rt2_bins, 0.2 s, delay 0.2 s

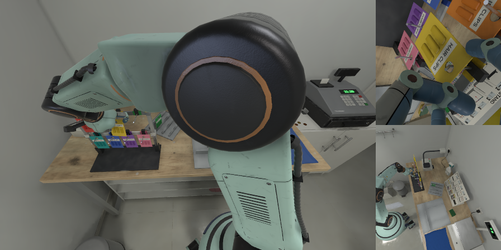R 522 216 291, 51 -16 -85, 71 -48 52, 59, tips 0 29 103, 36 21 147, -36 21 146. Base. Camera 39 168 678, 60 -37 -71, -52 -85 0

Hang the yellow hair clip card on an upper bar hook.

0 135 124 129 129 127 128 176 128 128 128 128 128 128 128 128 128 128 128 128
